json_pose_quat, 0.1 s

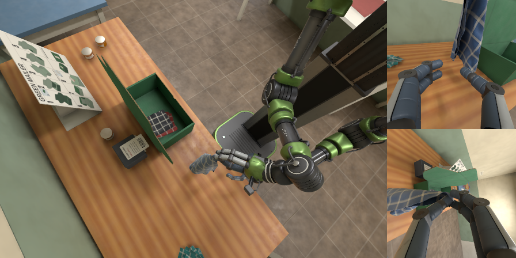R 578 -41 361, 47 -83 -31, -5 -37 93, 0, tips 0 -6 146, 12 6 147, -12 3 148. L 518 27 168, 88 -43 -21, -44 -90 0, 33, tips 0 26 145, 12 -25 147, -12 -25 147. Base. Camera 765 -52 934, -28 -19 -94, -79 60 12
{"right": {"position": [0.578, -0.041, 0.361], "rotation": [0.548, 0.800, 0.114, 0.213], "gripper": 0.000, "thumb": [0.000, -0.006, 0.146], "index": [0.012, 0.006, 0.147], "middle": [-0.012, 0.003, 0.148]}, "left": {"position": [0.518, 0.027, 0.168], "rotation": [0.142, 0.758, -0.176, 0.612], "gripper": 0.033, "thumb": [0.000, 0.026, 0.145], "index": [0.012, -0.025, 0.147], "middle": [-0.012, -0.025, 0.147]}, "base": [0.000, 0.000, 0.000]}

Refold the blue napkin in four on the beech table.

{"right": {"thumb": [0.000, 0.006, 0.141], "index": [0.012, -0.004, 0.143], "middle": [-0.012, -0.007, 0.144]}, "left": {"position": [0.544, 0.021, 0.169], "gripper": 0.029, "thumb": [0.000, 0.025, 0.145], "index": [0.012, -0.023, 0.147], "middle": [-0.012, -0.024, 0.147]}}
